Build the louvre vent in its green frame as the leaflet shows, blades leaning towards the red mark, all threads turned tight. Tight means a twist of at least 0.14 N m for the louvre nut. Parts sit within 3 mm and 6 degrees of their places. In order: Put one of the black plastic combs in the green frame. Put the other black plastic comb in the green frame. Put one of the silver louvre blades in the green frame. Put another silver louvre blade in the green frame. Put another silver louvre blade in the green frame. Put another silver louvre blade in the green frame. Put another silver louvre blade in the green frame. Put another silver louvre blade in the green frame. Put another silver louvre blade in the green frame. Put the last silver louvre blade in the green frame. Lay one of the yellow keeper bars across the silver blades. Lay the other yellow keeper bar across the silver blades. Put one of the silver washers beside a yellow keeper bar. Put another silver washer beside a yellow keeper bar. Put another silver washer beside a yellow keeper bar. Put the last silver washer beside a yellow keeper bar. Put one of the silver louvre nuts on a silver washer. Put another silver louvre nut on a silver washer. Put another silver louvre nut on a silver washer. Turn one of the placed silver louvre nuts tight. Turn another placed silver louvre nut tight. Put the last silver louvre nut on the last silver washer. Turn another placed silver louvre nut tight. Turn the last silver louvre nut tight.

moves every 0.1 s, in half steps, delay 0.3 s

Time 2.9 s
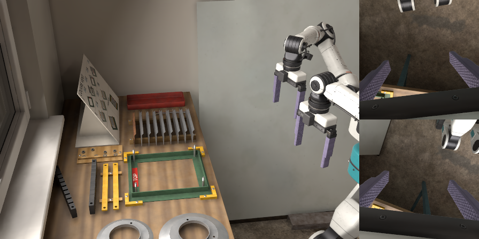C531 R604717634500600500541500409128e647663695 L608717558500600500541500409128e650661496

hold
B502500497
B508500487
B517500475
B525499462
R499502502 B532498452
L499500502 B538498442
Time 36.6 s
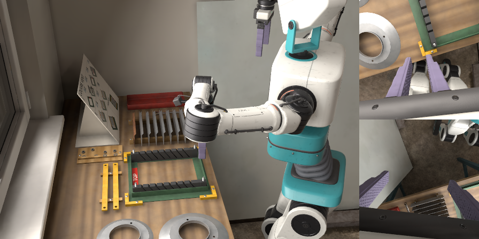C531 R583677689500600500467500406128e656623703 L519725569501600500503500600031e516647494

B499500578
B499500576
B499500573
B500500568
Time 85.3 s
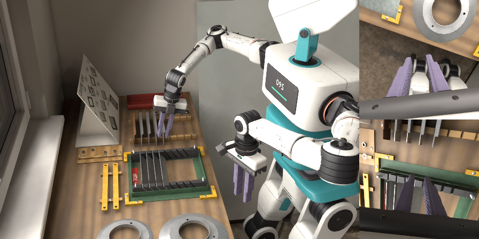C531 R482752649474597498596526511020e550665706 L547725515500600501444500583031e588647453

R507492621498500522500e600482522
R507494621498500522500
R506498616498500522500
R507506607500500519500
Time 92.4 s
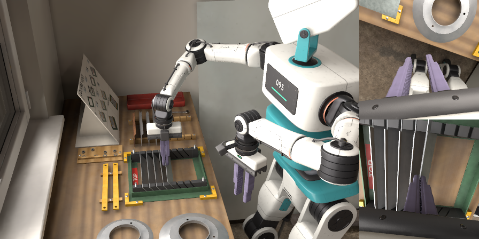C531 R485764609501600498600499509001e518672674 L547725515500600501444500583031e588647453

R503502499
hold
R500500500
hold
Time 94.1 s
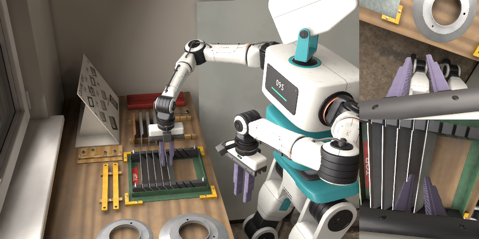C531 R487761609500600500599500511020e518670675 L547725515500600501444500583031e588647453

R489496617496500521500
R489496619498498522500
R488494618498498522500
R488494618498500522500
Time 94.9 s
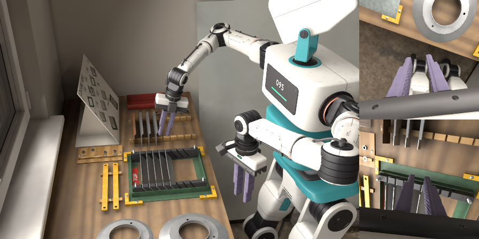C531 R482752652473596496595528511020e552665708 L547725515500600501444500583031e588647453

R488492621498500522500
R488494618498500522500e572492513
R490502611499500521500e554498509
R490510596498500518500e534500503
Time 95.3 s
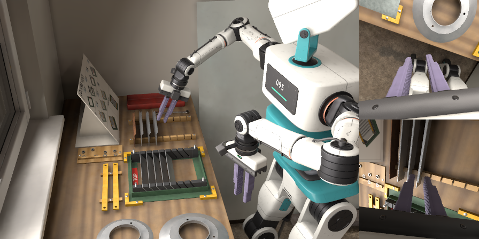C531 R478751679457590495589543511020e572662714 L547725515500600501444500583031e588647453

R494522561500500512500
R498530525501500506500
R500520504
hold
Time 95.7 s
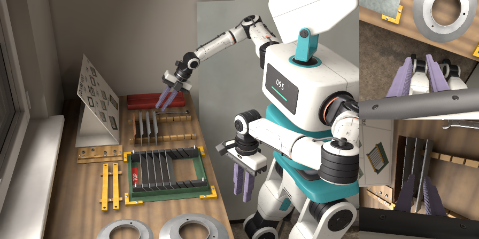C531 R476751699445583493583555510020e579661715 L547725515500600501444500583031e588647453

hold
hold
R495508485499500502500
R492516468
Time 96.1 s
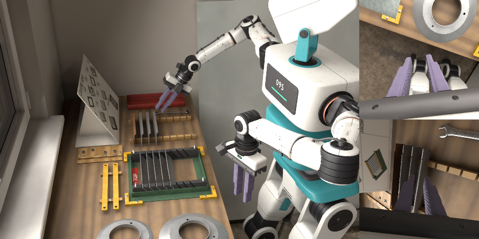C531 R476755703443582493581557510020e578662715 L547725515500600501444500583031e588647453

R489522455500500504500
R488526449500502507500
R488526456
R486522470499500502500
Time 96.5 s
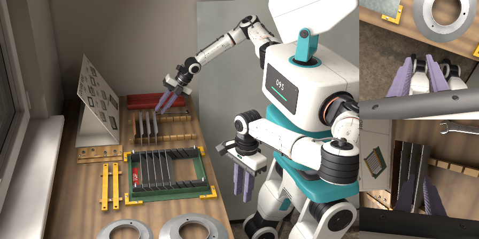C531 R475758698442581493581558510020e575662714 L547725515500600500444500583031e588647453

R486520481
R489516488
R493510493
hold
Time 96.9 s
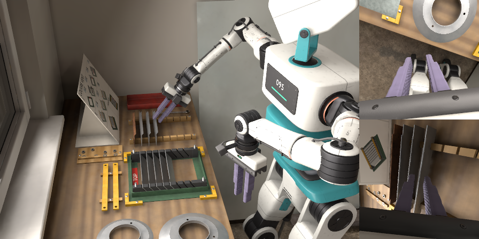C531 R472763690440580493579560509020e569664713 L547725515500600501444500583031e588647453

hold
hold
hold
R502500501500500500480
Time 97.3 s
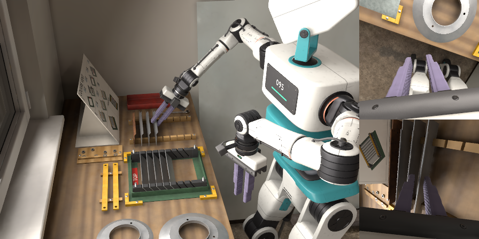C531 R471765688440580493579560509020e567664713 L547725515500600501444500583031e588647453

hold
R500500500
hold
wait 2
R500498500
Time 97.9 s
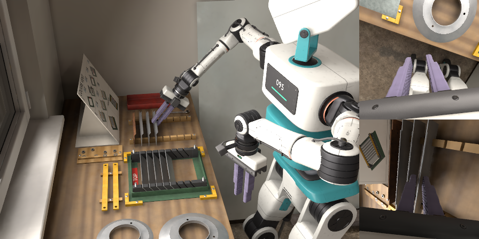C531 R471765688440580493579561509001e567664713 L547725515500600501444500583031e588647453

R500484500
R500466500
R500448500
R499434497
R502426478500500496500e532500502
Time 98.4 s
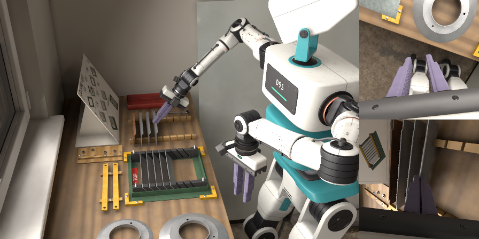C531 R471763689440580493579560509001e569664713 L547725515500600501444500583031e588647453

R506428454502500489500
R512458419502500482500
R515492388502500475500
R516508377501500472500
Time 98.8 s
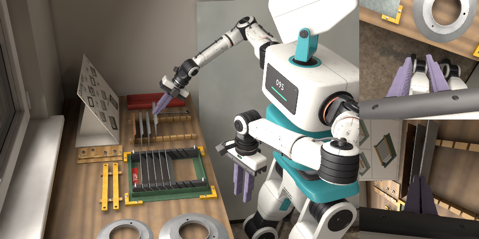C531 R471748685442581493581558509001e575663714 L547725515500600500444500583031e588647453

R518510376502500471500
R520508377502500471500
R520506377502500471500e387498443
R520508377504500472500e389494433
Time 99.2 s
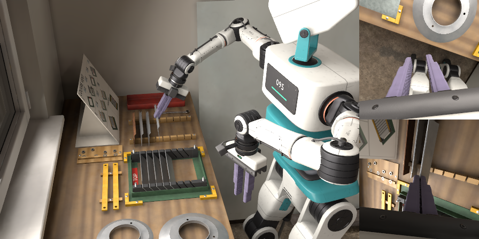C531 R475746662458591495590542510001e556664709 L547725515500600500444500583031e588647453

R520506377503500473500e393494419
R519506379501500472500
R518506383501500472500
R518514402501500477500
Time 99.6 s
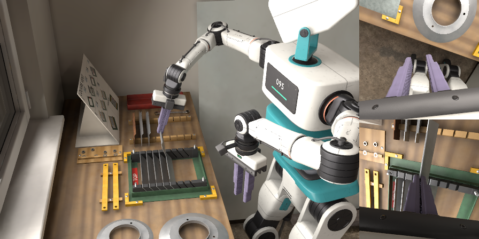C531 R480747635479598498597521511001e532663694 L547725515500600500444500583031e588647453

R512520427501500484500
R506528461
R501530487499498497500
R498518499
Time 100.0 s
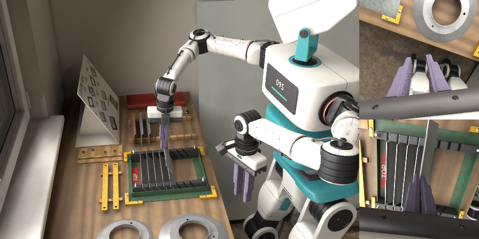C531 R484750612498600500599502511001e518665675 L547725515500600500444500583031e588647453

R500506500
hold
hold
R503502502499502502500
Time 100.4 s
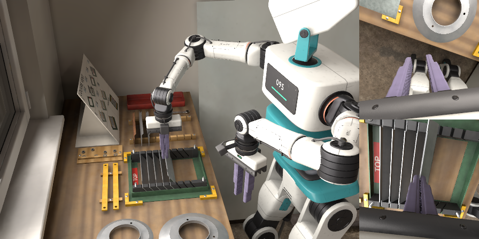C531 R485755608501600500599499512001e517667673 L547725515500600500444500583031e588647453

R506506502
R508508503
R509510501498502499500e502500504
R512514500496502500500e505500508
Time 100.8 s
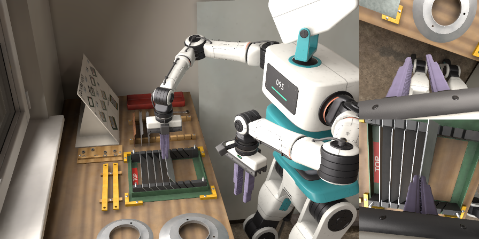C531 R485755608500600500599500511001e517667674 L547725515500600501444500583031e588647453

R512516500494504498500
R513518501494504498500
R514522504
R511520505
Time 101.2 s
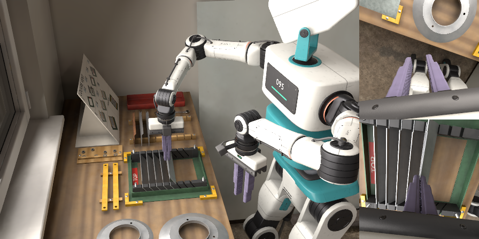C531 R488758609500600498600500510001e518668676 L547725515500600501444500583031e588647453

R507512507
R508512505
R509514501502500501500
R510514499504498500500
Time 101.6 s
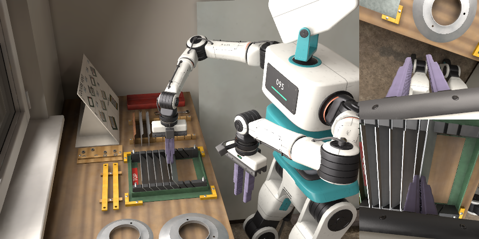C531 R490762610501600496600500508001e519670677 L547725515500600501444500583031e588647453

R508512498506496502500
R507510497506496502500
R504506498504498500500
R501504498
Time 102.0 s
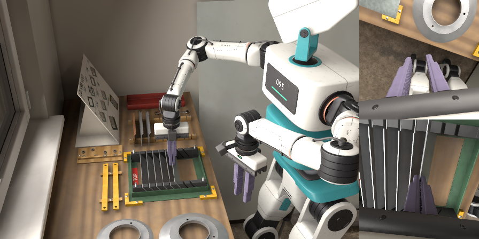C531 R492764610500600497600500509001e519670677 L547725515500600501444500583031e588647453

hold
hold
R500500500500500500519
hold
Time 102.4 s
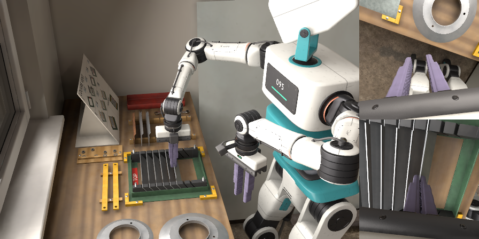C531 R493766609500600500599500511001e518671675 L547725515500600501444500583031e588647453

hold
hold
R500498500
R500484500
R501468503
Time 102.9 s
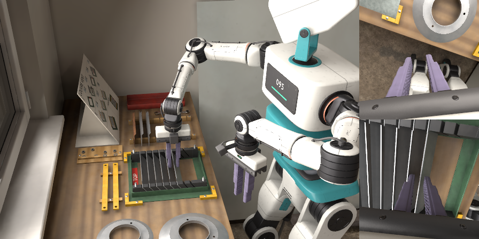C531 R493766609500600500599500511020e518671675 L547725515500600501444500583031e588647453

R497452512501500503500
R492444531500500507500
R483460567500500512500
R474484600498500518500e564482582
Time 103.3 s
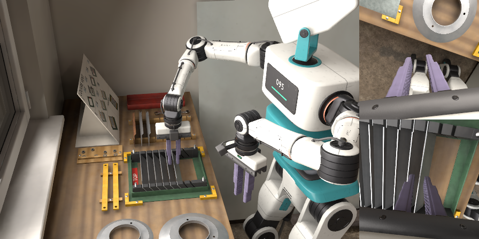C531 R493759611499600500599501511020e519668677 L547725515500600501444500583031e588647453

R471494615498500522500e577486583
R472494617498500522500
R471494619499500521500
R469494618499500521500
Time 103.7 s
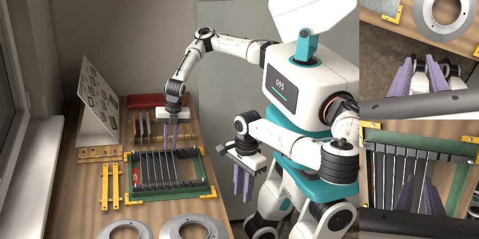C531 R487754630486599498598514511020e532664694 L547725515500600501444500583031e588647453

R469494618499500523500
R468494620499500523500
R471494619499500523500
R471492619499500523500
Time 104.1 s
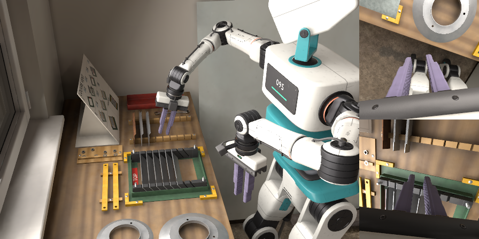C531 R480752656470595496595530511020e552664707 L547725515500600501444500583031e588647453

R471492619498500522500
R470492616498500522500e555500511
R473500609498500522500e539504506 Le500502500
R475510594500500519500
